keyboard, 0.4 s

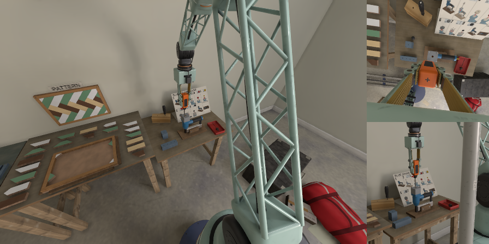R 8 489 783, 0 100 1, 90 0 45, 41. Base. Head -18 41. Camera 867, 0 66 75, 100 0 0

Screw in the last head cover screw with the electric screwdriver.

> f1 x9
